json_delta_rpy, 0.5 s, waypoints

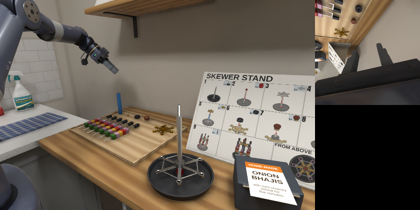R 651 240 1181, 46 -49 -74, 72 69 -1, 44. Base. Camera 103 -505 1272, 72 63 -30, 64 -76 -5

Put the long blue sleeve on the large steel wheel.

{"arm": {"position": {"x": 24.4, "y": 72.4, "z": -87.7}, "rotation": {"roll": 0.2, "pitch": -0.3, "yaw": 0.5}}, "base": {"forward": 0.1, "left": 0.2, "turn_left": 0.0}}
